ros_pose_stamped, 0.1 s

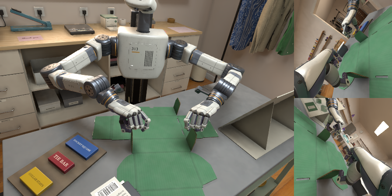R 670 -65 80, 45 27 -85, 38 81 45, 24, tips 17 21 106, 16 77 107, 6 44 75, -10 40 67, -22 39 60. L 667 146 79, 45 -25 -86, -39 81 -44, 26, tips 17 -19 106, 16 -76 108, 6 -44 74, -10 -40 66, -22 -39 59. Base. Camera 1174 -130 562, -83 15 -54, 11 99 10
right_pose: {position: {x: 0.6698, y: -0.0647, z: 0.0795}, orientation: {x: 0.244, y: 0.931, z: 0.194, w: 0.190}}
right_gripper: {position: 0.0245}
right_thumb: {thumb_x: 0.0170, thumb_y: 0.0207, thumb_z: 0.1055}
right_index: {index_x: 0.0161, index_y: 0.0767, index_z: 0.1072}
right_middle: {middle_x: 0.0060, middle_y: 0.0436, middle_z: 0.0747}
right_ring: {ring_x: -0.0101, ring_y: 0.0397, ring_z: 0.0667}
right_little: {little_x: -0.0216, little_y: 0.0390, little_z: 0.0600}
left_pose: {position: {x: 0.6667, y: 0.1465, z: 0.0792}, orientation: {x: -0.248, y: 0.931, z: -0.185, w: 0.193}}
left_gripper: {position: 0.0256}
left_thumb: {thumb_x: 0.0167, thumb_y: -0.0194, thumb_z: 0.1057}
left_index: {index_x: 0.0161, index_y: -0.0762, index_z: 0.1076}
left_middle: {middle_x: 0.0060, middle_y: -0.0436, middle_z: 0.0741}
left_ring: {ring_x: -0.0098, ring_y: -0.0401, ring_z: 0.0659}
left_little: {little_x: -0.0215, little_y: -0.0392, little_z: 0.0592}
base: {forward: 0.0000, left: 0.0000, turn_left: 0.000}

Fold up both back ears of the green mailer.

right_pose: {position: {x: 0.6721, y: -0.0378, z: 0.0616}, orientation: {x: 0.267, y: 0.923, z: 0.212, w: 0.179}}
right_gripper: {position: 0.0298}
right_thumb: {thumb_x: 0.0222, thumb_y: 0.0151, thumb_z: 0.1068}
right_index: {index_x: 0.0160, index_y: 0.0767, index_z: 0.1072}
right_middle: {middle_x: 0.0060, middle_y: 0.0436, middle_z: 0.0746}
right_ring: {ring_x: -0.0102, ring_y: 0.0398, ring_z: 0.0665}
right_little: {little_x: -0.0213, little_y: 0.0389, little_z: 0.0601}
left_pose: {position: {x: 0.6691, y: 0.1291, z: 0.0703}, orientation: {x: -0.266, y: 0.924, z: -0.203, w: 0.183}}
left_gripper: {position: 0.0289}
left_thumb: {thumb_x: 0.0217, thumb_y: -0.0154, thumb_z: 0.1067}
left_index: {index_x: 0.0156, index_y: -0.0769, index_z: 0.1077}
left_middle: {middle_x: 0.0060, middle_y: -0.0436, middle_z: 0.0739}
left_little: {little_x: -0.0213, little_y: -0.0392, little_z: 0.0593}
